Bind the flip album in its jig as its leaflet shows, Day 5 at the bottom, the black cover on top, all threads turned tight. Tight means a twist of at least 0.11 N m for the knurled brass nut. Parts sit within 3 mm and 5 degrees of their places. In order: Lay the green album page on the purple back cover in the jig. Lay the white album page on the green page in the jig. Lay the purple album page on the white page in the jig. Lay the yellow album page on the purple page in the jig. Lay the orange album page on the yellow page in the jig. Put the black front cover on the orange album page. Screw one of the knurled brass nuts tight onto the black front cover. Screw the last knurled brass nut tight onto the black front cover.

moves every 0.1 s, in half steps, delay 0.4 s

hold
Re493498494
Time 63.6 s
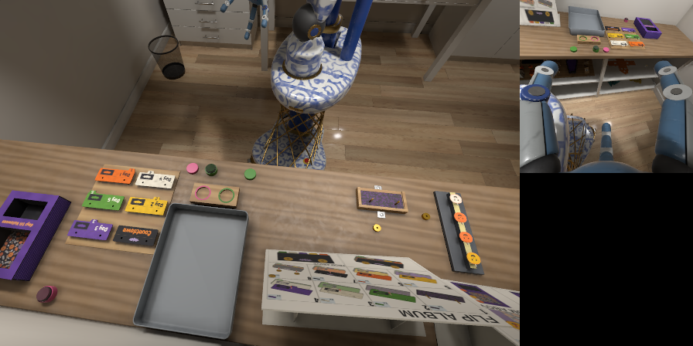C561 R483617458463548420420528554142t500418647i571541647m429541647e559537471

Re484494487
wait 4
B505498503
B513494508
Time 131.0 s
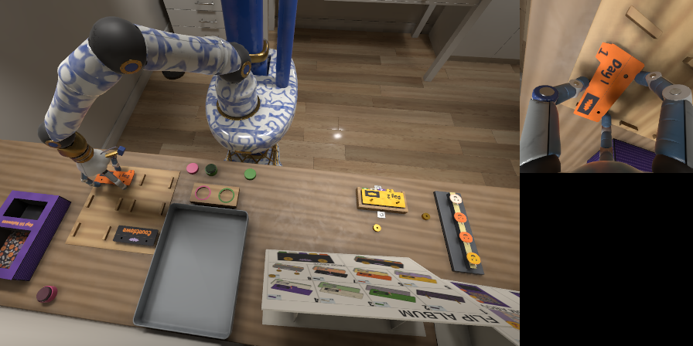C561 R367681342500600500489500401080t500464647i546527647m454527647e430569355

R500498500t500506498
R500490500
R500482500i499496500m501496500
R500474500t500505499
R500472500
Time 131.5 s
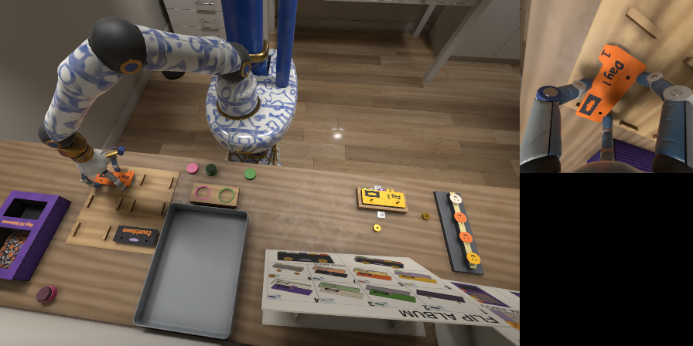C561 R367681342500600500489500401079t500468647i546530646m454530647e430569355

R500482500
hold
hold
R502482500
R508462499
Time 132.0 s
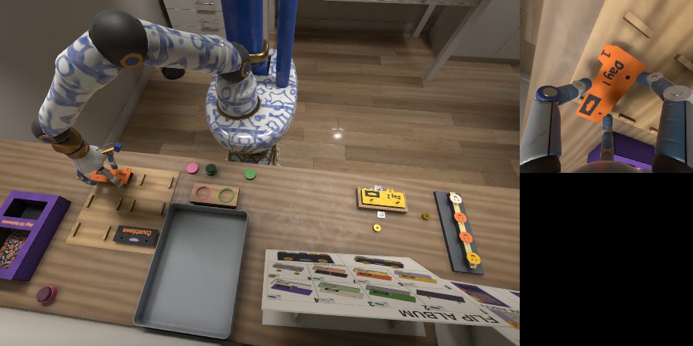C561 R367675342500600500489500401079t500467647i546530646m454530647e432566356

R534450497
R566454493
R597470488
R617488486e581452510
R625498487e582456512
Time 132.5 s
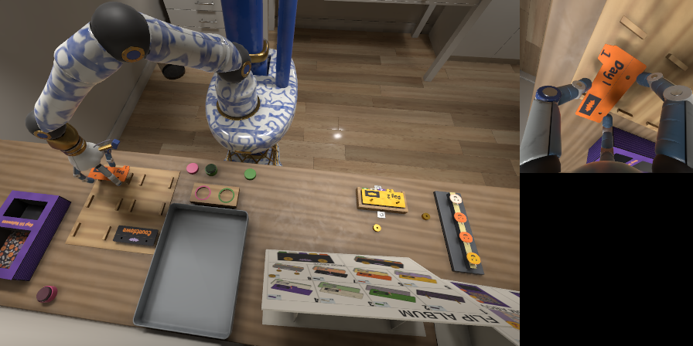C561 R370669341500600500489500401079t500467647i546530646m454529647e436562358

R629500487e578460520
R627500487e573464527
R627500485e569468529
R627498485e566470531
R629498487500502498500
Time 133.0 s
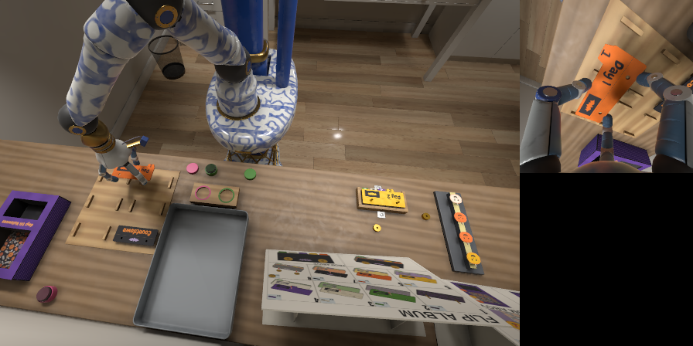C561 R399665339499600499489499401079t500467647i546530646m454529647e456549363

R627500487
R627500487
R627500485
R627498485
R627498485
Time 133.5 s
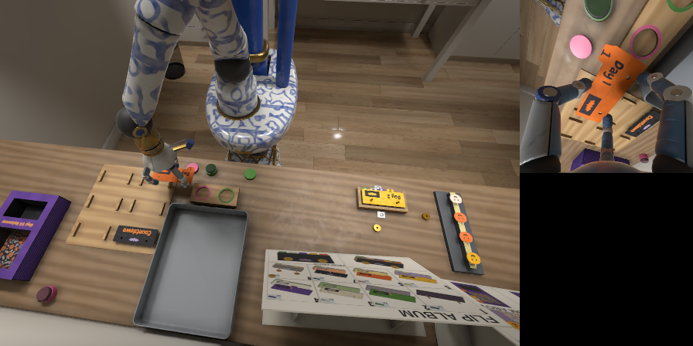C561 R433665336499600499488499401079t500467647i546530646m454529647e473541372

R627498485
R627500487
R627500487e546502513
R629498485500500498500
R629498485
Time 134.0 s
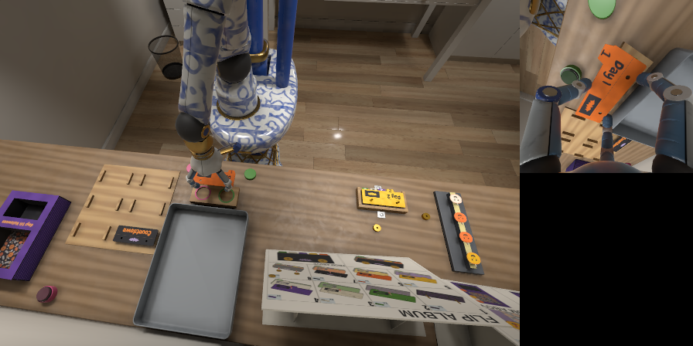C561 R463665333499600500488500401079t500467647i546530646m454529647e482538379

R627498485
R627500485
R629500485
R629500485
R629498485498500498500e564526501
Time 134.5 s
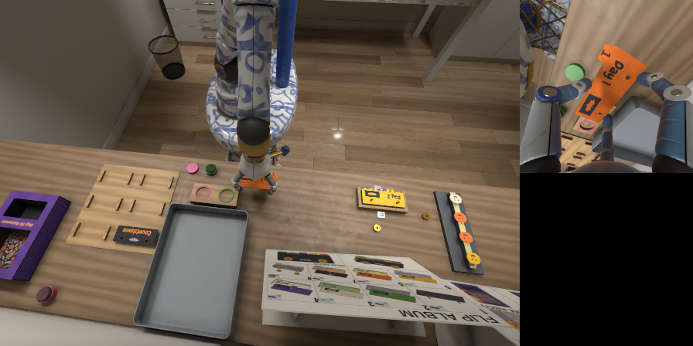C561 R496665331499600500488500401079t500467647i546530646m454529647e494539383

R629498485
R629500485
R627500485
R629500485
R629500485
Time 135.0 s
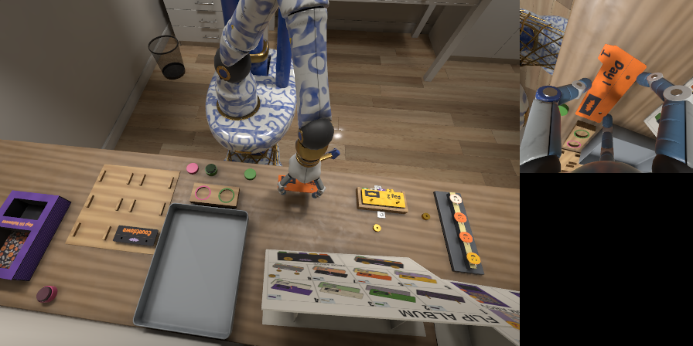C561 R533664328499600500488499401079t500467647i546530646m454529647e512546383

R629500485
R627500483
R623502483e561566488
R617506486
R595518490
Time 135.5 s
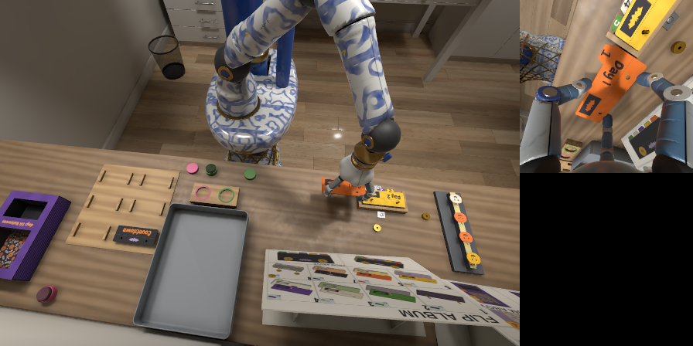C561 R563664325499600500488500401079t500467647i546530646m454529647e525555382

R567530491
R537534492
R514532495500502498500
R502520496
hold
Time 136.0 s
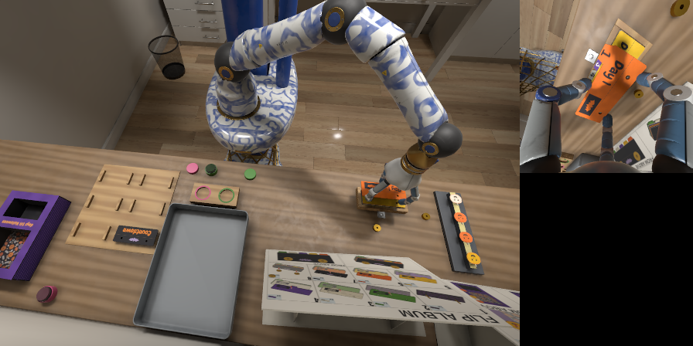C561 R591666323499600500488500401079t500467647i546530646m454529647e540572378

hold
hold
hold
hold
hold
R500502500
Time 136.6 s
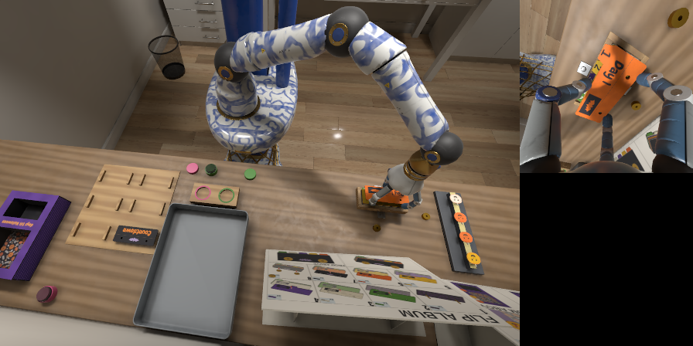C561 R594672322500600500487500401079t500467647i546530646m454529647e543578376

R498506498500498500500
R498508498
R498508500
R500506500
hold
R500500500
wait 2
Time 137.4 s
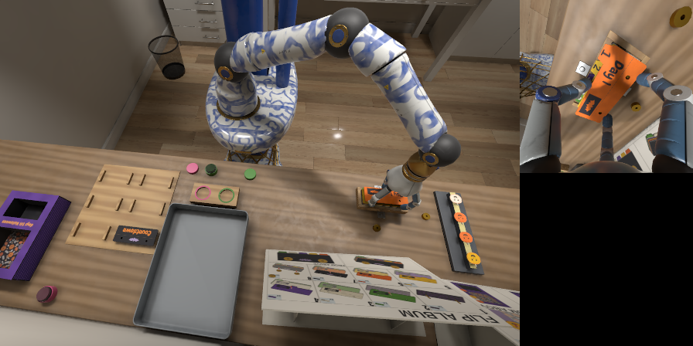C561 R594673322500600500487500401079t500467647i546530646m454529647e543579376

R500506500
R500510500
R500508500
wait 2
R500498498t500504499i499497500m501497500
R500498496t500501500i500499500m500499500
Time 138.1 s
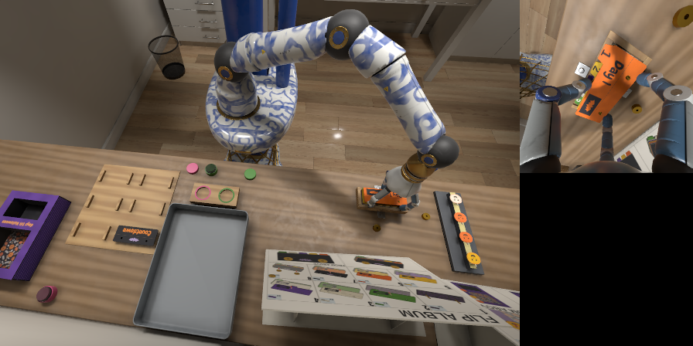C561 R594675322500600500487500401079t500467647i546530646m454529647e543579375

Rt500499500i501500500m499500500
R498496496t500499500i501501500m499501500
R498482496t500498500i502501500m498501500
R492464497t500498500i503502500m497502500
R467450495t500493499i506503500m494503500
R437448492t500486499i506502500m493502500
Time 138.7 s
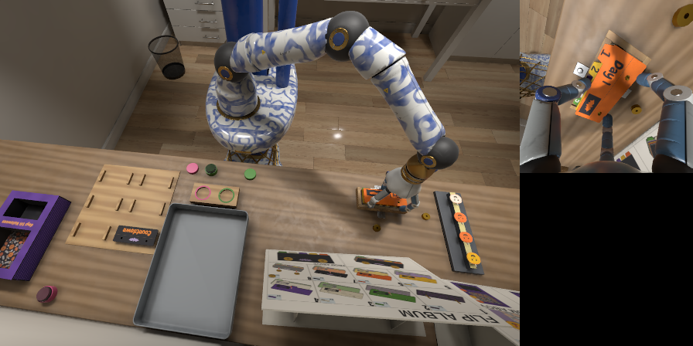C561 R594675321500600500487500401081t500466647i547530646m453530647e543579375

R404466486t500484499i504500500m496500500
R384486484t500489500i501498500m499498500
R374498483i498497500m502498500e452450501
R371500481i497497500m503498500
R374500483i496497500m504498500
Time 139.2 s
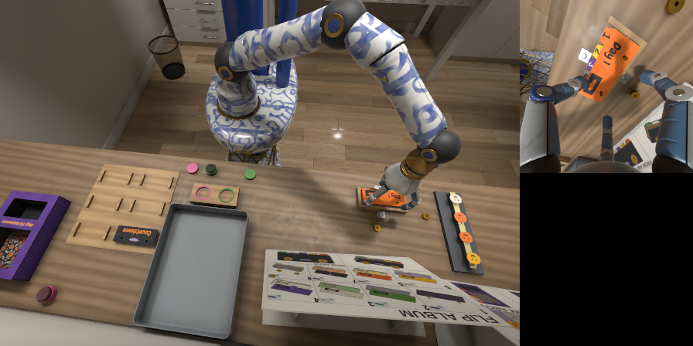C561 R585665319501600499488499401097t500455647i553533647m447532647e536568376

R373500481i496498500m504497500
R371500481i496498500m504497500
R371500481i496498500m504497500
R374498483
R376498483m502499500
